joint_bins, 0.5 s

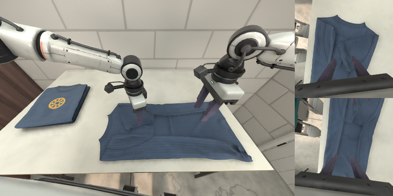R joints 108 43 -98 110 -76 90 -34, 421 -173 172, 0 0 -100, 99 17 0, 55. L joints 111 27 -116 108 104 -70 14, 414 98 93, -1 0 -100, 87 50 0, 62. Torso joints 333. Base. Head 8 46. Camera 150 11 504, 69 10 -72, 14 -99 0

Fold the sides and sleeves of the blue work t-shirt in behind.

128 128 128 128 128 128 128 110 110 123 109 132 102 153 140 107 127 128 128 128 128 128
